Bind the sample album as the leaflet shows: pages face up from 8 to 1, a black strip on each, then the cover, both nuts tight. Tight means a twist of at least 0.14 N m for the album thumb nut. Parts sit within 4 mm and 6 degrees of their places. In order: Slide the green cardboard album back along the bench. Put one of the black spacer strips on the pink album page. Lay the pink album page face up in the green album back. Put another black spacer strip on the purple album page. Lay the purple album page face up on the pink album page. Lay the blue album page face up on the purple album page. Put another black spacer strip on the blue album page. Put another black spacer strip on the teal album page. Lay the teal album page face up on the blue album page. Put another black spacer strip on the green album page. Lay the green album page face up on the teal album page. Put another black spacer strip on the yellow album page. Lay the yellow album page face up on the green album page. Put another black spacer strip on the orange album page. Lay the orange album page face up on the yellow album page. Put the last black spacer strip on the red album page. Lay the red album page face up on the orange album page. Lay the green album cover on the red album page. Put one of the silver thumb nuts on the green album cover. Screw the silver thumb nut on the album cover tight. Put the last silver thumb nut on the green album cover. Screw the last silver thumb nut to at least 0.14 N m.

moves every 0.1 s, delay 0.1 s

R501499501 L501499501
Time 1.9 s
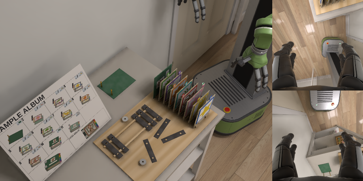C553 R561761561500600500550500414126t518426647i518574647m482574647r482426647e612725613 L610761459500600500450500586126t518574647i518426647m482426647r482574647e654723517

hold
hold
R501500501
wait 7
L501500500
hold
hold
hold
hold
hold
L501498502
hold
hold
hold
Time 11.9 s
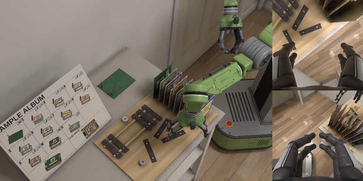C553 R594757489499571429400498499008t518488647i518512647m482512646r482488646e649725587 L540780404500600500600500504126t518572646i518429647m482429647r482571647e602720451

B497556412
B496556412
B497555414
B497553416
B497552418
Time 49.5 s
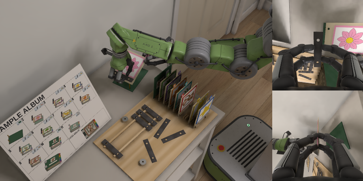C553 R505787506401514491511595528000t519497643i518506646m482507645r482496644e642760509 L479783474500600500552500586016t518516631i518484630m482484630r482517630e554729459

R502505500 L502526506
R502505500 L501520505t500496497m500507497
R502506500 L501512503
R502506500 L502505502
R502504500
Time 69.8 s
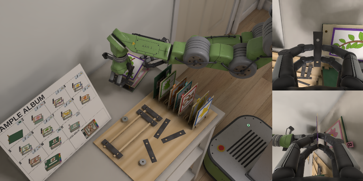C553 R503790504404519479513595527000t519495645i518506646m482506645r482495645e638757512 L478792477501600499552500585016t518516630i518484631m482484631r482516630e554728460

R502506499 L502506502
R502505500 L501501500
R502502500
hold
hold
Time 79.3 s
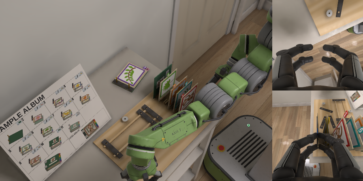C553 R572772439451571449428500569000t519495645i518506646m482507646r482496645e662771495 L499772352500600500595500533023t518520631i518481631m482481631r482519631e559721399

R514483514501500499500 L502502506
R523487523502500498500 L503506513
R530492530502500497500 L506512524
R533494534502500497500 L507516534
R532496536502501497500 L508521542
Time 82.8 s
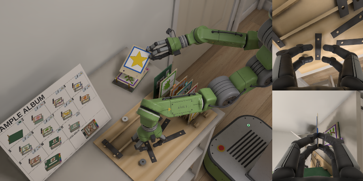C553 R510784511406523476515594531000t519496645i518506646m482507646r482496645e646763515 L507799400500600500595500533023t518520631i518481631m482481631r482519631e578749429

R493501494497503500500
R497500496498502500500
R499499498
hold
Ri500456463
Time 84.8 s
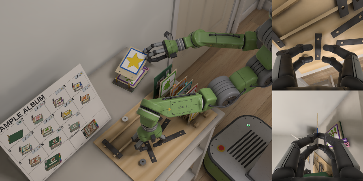C553 R507784509405522479516595527000t519496645i518506646m482507646r482496645e643761513 L507799400500600500595500533023t518520631i518481631m482481631r482519631e578749429

Le500483500
Re498496500 L502499499e501481500
Re499499500 Le500482500
Re499502500 Le500482500
Le499484500
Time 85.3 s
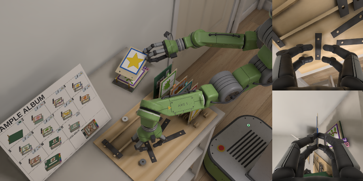C553 R507785509405522479516595526000t519496645i518506646m482507646r482496645e643760513 L507799400500600500595500533023t518520631i518481631m482481631r482519631e578740429

hold
hold
hold
hold
L502501500
L502505501
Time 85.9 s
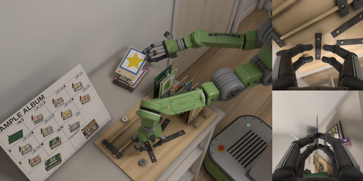C553 R507785509405522479516595527000t519496645i518506646m482507646r482496645e643760513 L507799400500600500595500533023t518520631i518481631m482481631r482519631e579738429

L502512501501499500500
L502517501
L502519500
Rt499529479i500456462r500539469 L501516501
L501512501
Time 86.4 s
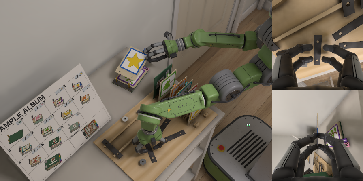C553 R507785509405522479516595526000t519496645i518506646m482507646r482496645e643760513 L507807400501600501594499533023t518520631i518481631m482481631r482519631e579741429

L502508500t500497500i500503500m500503500r500497500
Lt500494500i500505500m500505500r500495500
L501501500i500505500m500505500r500495500
Lt500496500i500504500m500504500
Lt500499498i500503498m500503498r500497498
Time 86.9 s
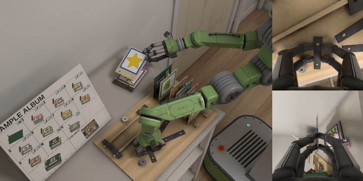C553 R507784509405522479516595526000t518495645i518506646m482507646r482496645e643760513 L507809400500600500594500533016t518516631i518484631m482484631r482516631e579742429

Lt500497497i500506496m500506496r500493496
Li500508495m500508495r500492495
Lt500495497r500491496
hold
L502499500
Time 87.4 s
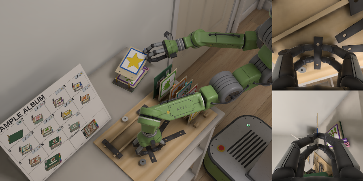C553 R507784509405522479516595526000t518495645i518506646m482507646r482496645e643760513 L507810400500600500594500533016t518516631i518484630m482484630r482516631e579742429

L502496500
L501490501
L501481501500501500500
L499477505500505500500
L496481512500511500500
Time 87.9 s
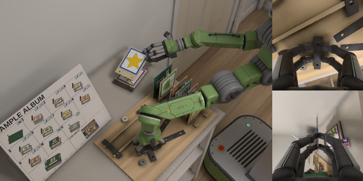C553 R507785509405522479516595526000t518495645i518506646m482507646r482496645e643760513 L507806400500600500594500533016t518516631i518484630m482484630r482516631e579741429

L493486518500516500500
L491488521500518500500
L490489521500519500500
L490490522500520500500
L490490522501520500500
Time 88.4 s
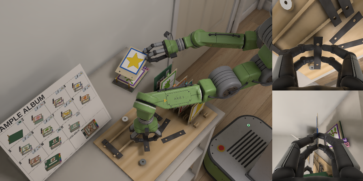C553 R507785509405522479516595526000t518495645i518506646m482507646r482496645e643760513 L503799409500600500600500507016t518516631i518484630m482484630r482516631e577738432

L491490522501519500500
L491490521500519500500
L491489522500520501500
L491490521500520500500
L491489521500520500500
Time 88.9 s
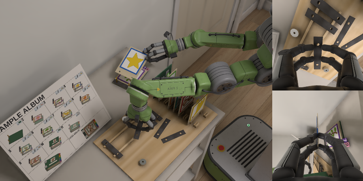C553 R507784509405522479516595526000t518495645i518506646m482507646r482496645e643760513 L497794420500600500596500472016t518516631i518484630m482484630r482516631e573736436

L490490522501519500500
L491490522501519500500
L491490522500519500500
L491489521500520501500
L491489521500520501500
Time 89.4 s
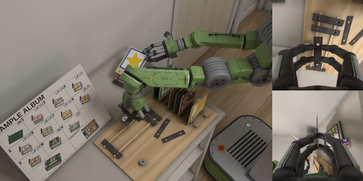C553 R507785509405522479516595526000t518495645i518506646m482507646r482496645e643760513 L492789432501600500580500440016t518516631i518484630m482484630r482516631e569734440

L491489522500519500500
L490489522500519500500
L491490522501520500500
L491490521501520501500e488499508
L491490521500520501500
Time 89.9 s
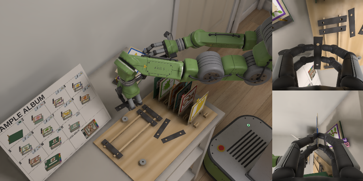C553 R507785509405522479516595526000t518495645i518506646m482507646r482496645e643760513 L486784444501600500551500414016t518516631i518484630m482484630r482516631e562731445

L491489522500519500500
L491489522500519500500
L491490522500519501500
L491490521500520501500r500490495
L491489521500520500500
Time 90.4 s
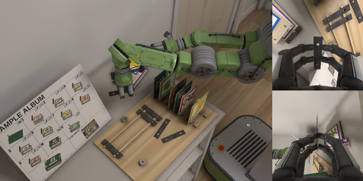C553 R507785509405522479516595526000t518495645i518506646m482507646r482496645e643760513 L481780454500600500522500402016t518516631i518484630m482484630r482516631e558728449

L491489521500520500500
L491489522500519501500
L491489521501519501500
L491489521501519501500
L491490521500519500500
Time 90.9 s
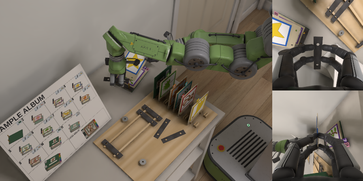C553 R507785509405522479516595526000t518495645i518506646m482507646r482496645e643760513 L475775466500600500487500401016t518516631i518484630m482484630r482516631e552723455

L492490520500518500500
L493490519500517501500
L495492515500514501500
L496493513500512501500
L497494509500509500500
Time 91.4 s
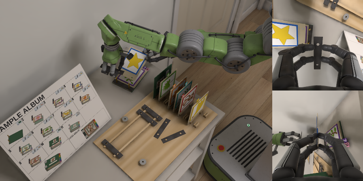C553 R507785509405522479516595526000t518495645i518506646m482507646r482496645e643760513 L471771476500600500457500410016t518516631i518484630m482484630r482516631e546718460

L498495506500506500500
L500497504500503501500
hold
L502498501500501501500
hold
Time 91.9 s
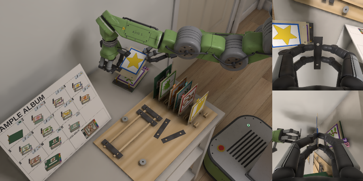C553 R507785509405522479516595526000t518495645i518506646m482507646r482496645e643760513 L469769479500600500448500414016t518516631i518484630m482484630r482516631e545716462

hold
hold
Rt500529479i500456461r500538470
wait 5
L503499499
hold
hold
L502498500
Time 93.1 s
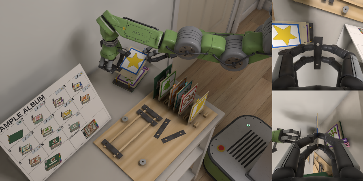C553 R507785509405522479516595526000t519495645i518506646m482506646r482495645e643760513 L469769479499600500448499415016t518516631i518484630m482484630r482516631e545716462

hold
R501498499
R500499497500500501500 L502501500
R498500495499500502500 L503503500
R497502491 L504510500
R496504490500499502500 L505517501
R496506490 L507526502
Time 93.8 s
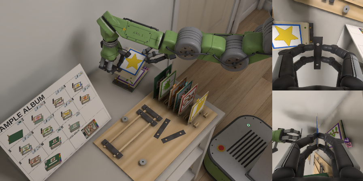C553 R505785506404520479514596526000t519495645i518506646m482506646r482495645e641759512 L470772479500600500448499415016t518516631i518484630m482484630r482516631e545719462

R496506492500500501500 L507531502
R499504495 L508534502501500500500
R501505498 L508532502
R502505499 L507528502
R502505499 L506522502e503515501
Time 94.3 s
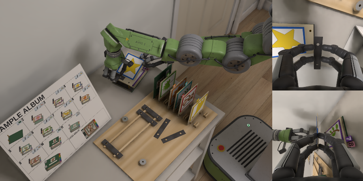C553 R503789504404519479513596526000t519495645i518506646m482506646r482495645e638756511 L472789480500600500448500415016t518516631i518484630m482484630r482516631e548729462

R503506500 L504513501
R502507500 L504507500
R502505499 L502501500
R502503499
hold
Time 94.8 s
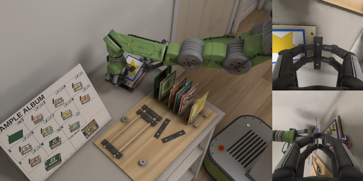C553 R503792504404518479513596525000t519496645i518506646m482506645r482495645e637756511 L474795481500600500448500415016t518516631i518484630m482484630r482516631e549732462

hold
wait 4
R501499499
R501498500
R501497500
R501497500
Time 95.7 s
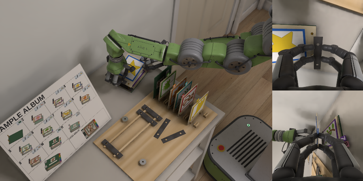C553 R503792504404518479513596525000t519496645i518506646m482506645r482494645e637756511 L473795481500600500448500415016t518516631i518484630m482484630r482516631e549732462

R501495500 Lt500496498i500508497r500490494
R501494500
hold
hold
R502497500
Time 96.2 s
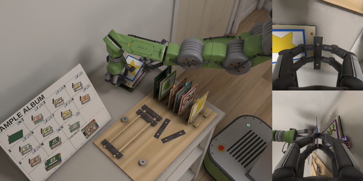C553 R503792504404519479513596526000t519495645i518506646m482506645r482495645e637757511 L473795481500600500448500415016t518516631i518484631m482484630r482516631e549732462

hold
hold
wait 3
R503497500
hold
hold
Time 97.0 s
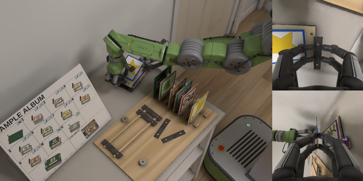C553 R503791504404519479513596526000t519495645i518506646m482506645r482495645e637757511 L473795481500600500448500415016t518516631i518484631m482484630r482516631e549732462

hold
R502499500
hold
R502501500
R503502500
